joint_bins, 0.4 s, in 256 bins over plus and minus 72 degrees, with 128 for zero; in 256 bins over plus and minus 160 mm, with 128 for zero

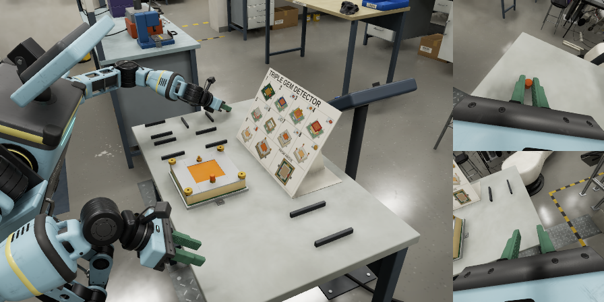R joints 147 94 -106 116 -101 54 19, 524 -480 167, 76 9 -64, 12 -99 0, 34. L joints 111 55 -95 87 -148 62 83, 697 453 30, 70 41 -59, 51 -86 1, 15. Torso joints 388. Base. Camera 554 -1004 749, 7 84 -54, 99 -12 -5

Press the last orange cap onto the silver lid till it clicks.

128 128 128 128 128 128 128 79 131 131 130 135 130 134 127 0 128 128 128 128
